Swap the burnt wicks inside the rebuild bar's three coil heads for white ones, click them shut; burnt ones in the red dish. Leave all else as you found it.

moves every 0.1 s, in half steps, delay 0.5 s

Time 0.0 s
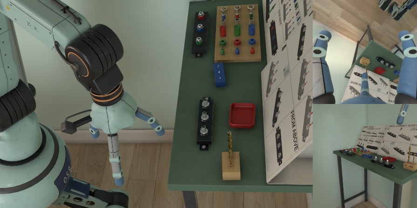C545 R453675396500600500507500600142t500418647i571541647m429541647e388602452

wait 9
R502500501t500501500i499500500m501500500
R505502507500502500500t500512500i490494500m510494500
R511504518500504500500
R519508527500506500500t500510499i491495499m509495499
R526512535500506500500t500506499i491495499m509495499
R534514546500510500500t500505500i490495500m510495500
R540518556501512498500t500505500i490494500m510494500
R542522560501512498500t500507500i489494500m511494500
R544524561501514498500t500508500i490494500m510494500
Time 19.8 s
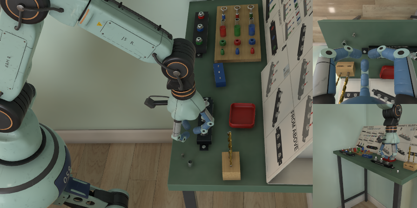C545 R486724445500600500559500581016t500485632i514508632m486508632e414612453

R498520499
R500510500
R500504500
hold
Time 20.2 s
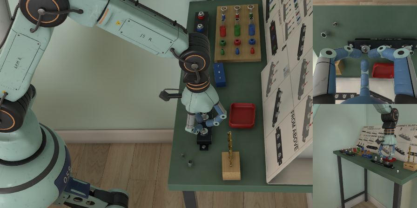C545 R493728452500600500559501581016t500485632i514508632m486508632e421617455

Rt500505500i496497500m504498500
hold
Rt500504500i496498500
Rt500504500i496498500m504498500
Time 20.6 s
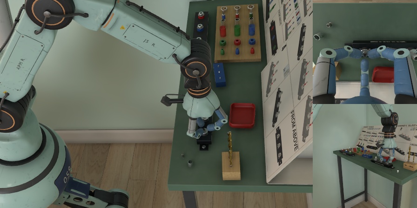C545 R494732452500600500559500581016t500485632i514508632m486508632e423618455

Rt500504500i496498500m504498500
Rt500504500i496497500m504498500
Rt500504500i496497500m504498500
Rt500500499i499499499m500499500
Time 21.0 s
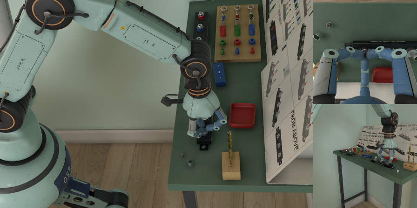C545 R494732452500600500559500581008t500489632i511506632m489506632e423618455

Rt500502498i496498496m503498497
R500502500t500503497i495497495m504497496
hold
hold
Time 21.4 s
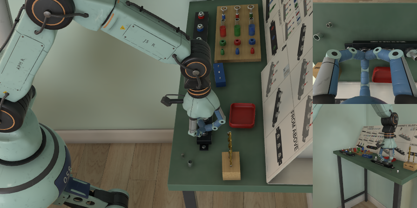C545 R494732452500600500559500581000t500493633i507504633m493504633e423618455

R500498500i495498497
R500496500
R500494500m505498497
R500490500t500503498i494498496m506497496
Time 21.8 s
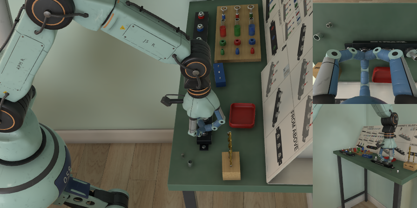C545 R494732452500600500559500581000t500493632i507504632m493504632e423618455

R500482500
R500476500t500504498i493497495
R500482500
hold
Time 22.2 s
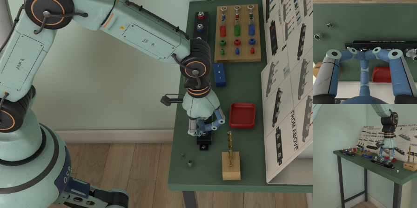C545 R494732452500600500559500581000t500493632i507503632m493503632e423618455

Rt500502499i496498497m504498497
hold
R502498501
R510488506t500503499i495497497m505497497
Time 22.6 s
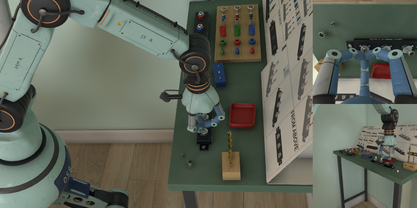C545 R494728452500600500559500581000t500493632i507503632m493504632e421617455

R523478513t500504498i494497496m505497496
R543478522t500504497i493496495m506496495
R560486529t500505497i492496494m508496494
R569496536t500506496i491495493m508495493
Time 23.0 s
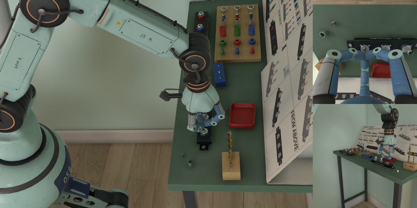C545 R494727452500600500559500581000t500493632i507504633m493504633e421617455

R573502538i490495493m509495493
R570510535t500502499i495497497m504498497
R564520533501500498500t500501499i497498498m503498498
R550538526i497499498m503499498
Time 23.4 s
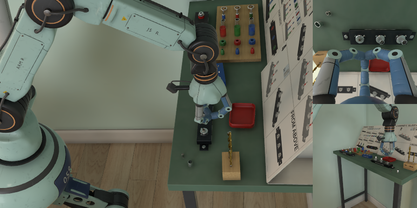C545 R500723456500600500559500581000t500494632i507504633m493504633e423618456

R534548517t500501499
R517534507
R505512503
hold
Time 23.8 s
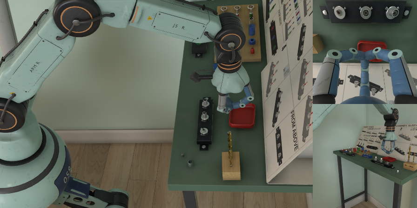C545 R516724463499600500559501581000t500494632i507504633m493504633e434628459

Rm503498498
R498502499
R498512495
R498520492
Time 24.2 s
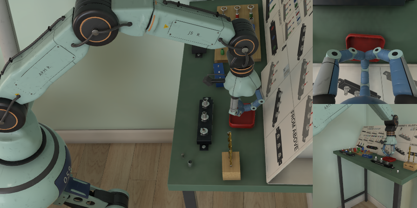C545 R522732466500600500559500581000t500493632i507504633m493504633e441637461

R498520495
R498514499t500501499i497499498
Rt500498499i500501498m501499498
R500502500t500494500i504503499m497502499
Rt500491501i507505500m494504500
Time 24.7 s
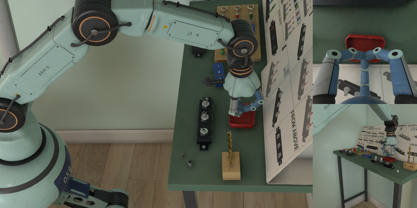C545 R522733466500600500559500581000t500493632i507504633m493504633e441637461

Rt500493501
Ri504502501m496502501
hold
Rt500501500
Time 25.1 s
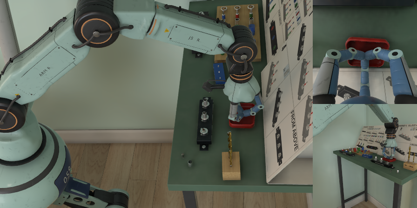C545 R521736466500600500559500581000t500492632i507504633m493504633e442638460

hold
hold
R500494500
R500488500
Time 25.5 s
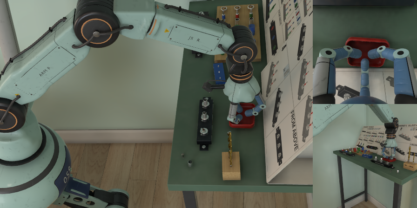C545 R521736465500600500559500581016t500484633i514508633m487508633e442638460

R500478500
R498468499500502500500
R493464496500514500500
R485462494500526500500
R473464487500530500500
R462470481502532501500
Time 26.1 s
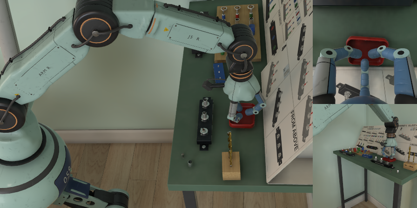C545 R521734465500600500559500581015t500485633i514508633m487508633e441637460

R456482480502532501500
R455492477499532502500
R454498476499530502500
R454500476500532500500
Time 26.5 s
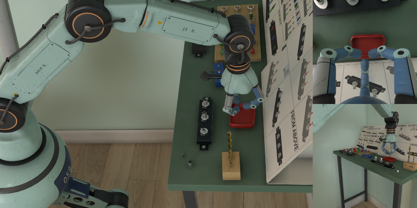C545 R519726464501600500569499572015t500485633i514508633m487508633e438633460

R453500478500532500500
R453502478499532502500
R457506478501530503500
R461512480502530501500
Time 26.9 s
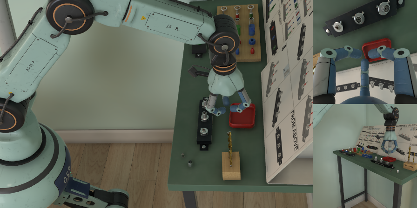C545 R510723460500600500584500554015t500485633i514508633m487508633e431625458

R471516486500532500500
R480518491500530500500
R491516495499518502500
R498512499
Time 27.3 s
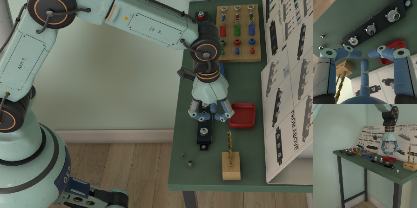C545 R499723455500600500595500532015t500485633i514508633m487508633e424619456

R500508500500500500500
hold
hold
hold
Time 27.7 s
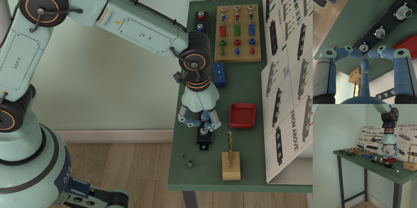C545 R494727452501600500599499511015t500485633i514508633m487508633e420616455

R502508501
R502518501
R502518501
R502514501
R502510501
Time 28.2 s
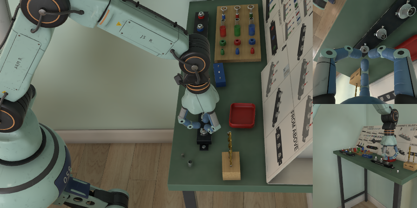C545 R494728452500600500599500510015t500485633i514508633m487508633e421617455

R502506501
R502502501
R504500500
R504500500
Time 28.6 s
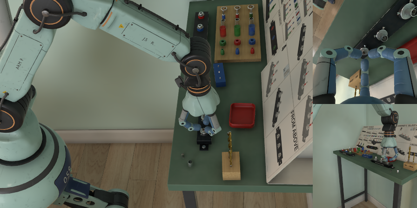C545 R494731452500600500599500510015t500485633i514508633m487508633e423618455

R504500500
hold
R502498501
hold
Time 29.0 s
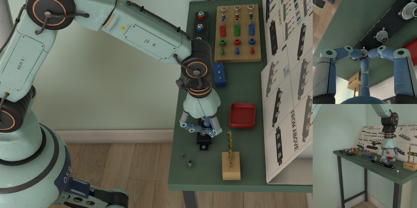C545 R494732452500600500599500510015t500485633i514508633m487508633e423619455

R502500501
R503500499
hold
hold
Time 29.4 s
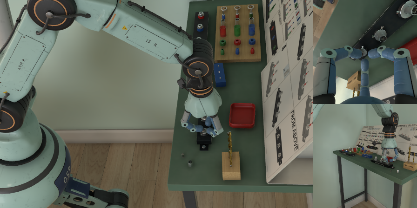C545 R495732452500600500599500510015t500485633i514508633m487508633e424619455

hold
R497498501
R494498499
R489498499
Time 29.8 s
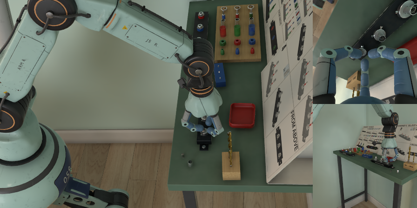C545 R496732452500600500599500510015t500485633i514508633m487508633e424619455

R489498499
R494498499
hold
hold
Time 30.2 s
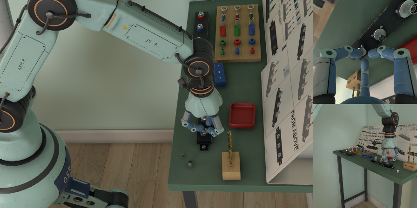C545 R495732452500600500599500510015t500485633i514508633m487508633e424619455

R500504500
R500506500t500505500i496497500m504497500
hold
R500502500t500505500i495497500m505498500
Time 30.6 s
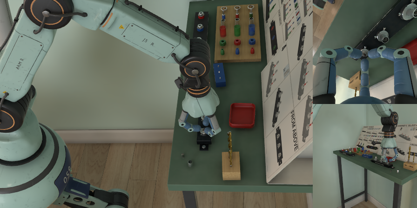C545 R494732452500600500599500510015t500485633i514508633m487508633e423618455

Rt500505500i495497500m505498500
Rt500505500i495497500m505498500
Rt500505500i495497500m505497500
Rt500501498i498499497m502498497
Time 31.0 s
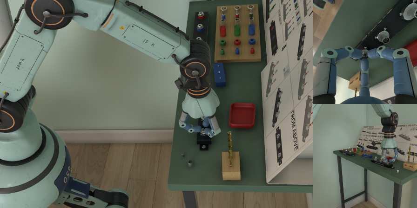C545 R494732452500600500599500510011t500487633i512507633m488506633e423618455

Rt500504496i495497494m505496494
Rt500506494i492496492m508495492
Rt500504497i495497496m505497496
Ri495498497
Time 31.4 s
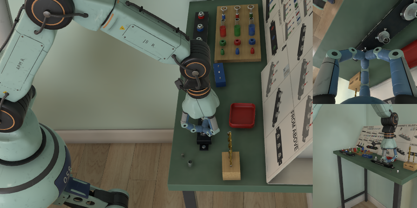C545 R493732452500600500599500510000t500492633i507504634m493504634e423618455

Rt500504497i494497496m505497496
hold
hold
hold
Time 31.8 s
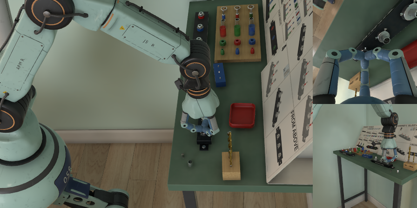C545 R493732452500600500599500510000t500493632i507503632m494503632e423618455

hold
R500498500
R500496500
R500494500
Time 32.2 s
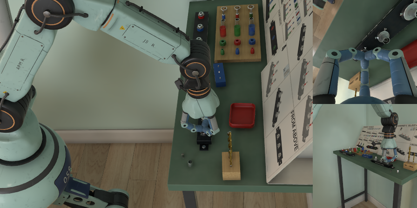C545 R494732452500600500599500510000t500493632i507503632m494503632e423618455

R500490500t500505496i493497496m507496495
R500480500
R500474500t500506495i493497495m508496494
R500482500
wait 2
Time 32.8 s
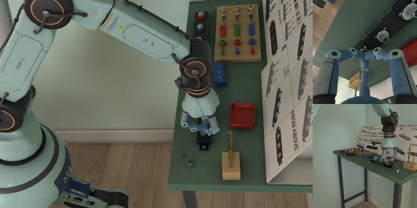C545 R494731452500600500599500510000t500493632i507503632m494503632e423618455

hold
R507492504500488500500
R516482509500474500500
R526480515500468500500
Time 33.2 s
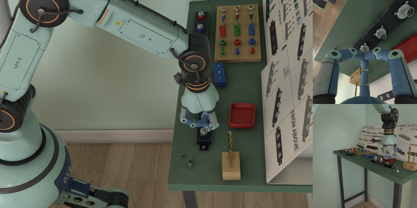C545 R494727452500600500599500510000t500493632i507503632m494503632e421617455

R536484518500468500500
R543490522500468500500
R546496524500468500500
R546500524500470500500
R546500524500470500500
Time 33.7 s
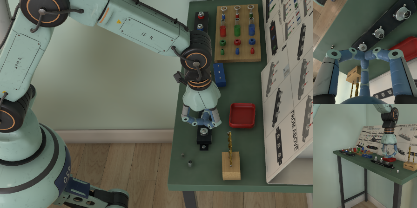C545 R495725453500600500598500519000t500493632i507503632m494503632e421617455

R548502525500468500500
R545506525499468497500
R545516523499468497500
R541528521500468500500
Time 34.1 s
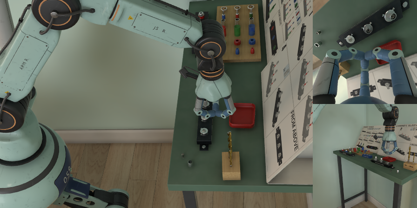C545 R504723458500600500590500543000t500493632i507503632m494503632e426621457

R530538517500470500500
R519540511501472498500
R509524505501482498500
hold
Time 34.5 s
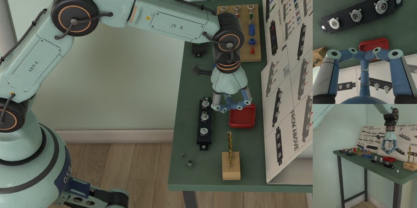C545 R514724463500600500578500563000t500493632i507503632m494503632e434628459

R500502500
hold
R501502498
R500512496
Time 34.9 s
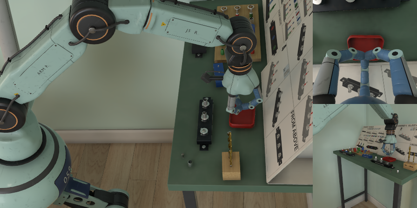C545 R521731466500600500562500579000t500493632i507503632m494503632e440636461

R499522493
R498520495
R499512497t500505496i495498497m506497496
R500506500t500502499i498499499m502499499
Rt500499500i501501500m499501500
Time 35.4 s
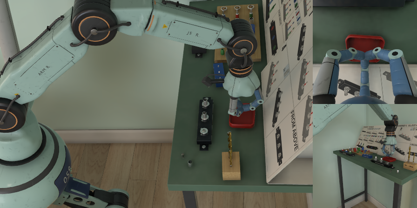C545 R521732466500600500559500581000t500493632i507503632m494503632e441636461

Rt500497500i503502500m497502500
Rt500494500i505503500m495503500
Rt500493500i506504501m494504500
hold
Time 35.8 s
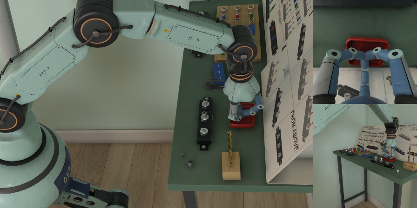C545 R521736465500600500559500580000t500493632i507503632m494503632e442638460

hold
hold
hold
R500494500
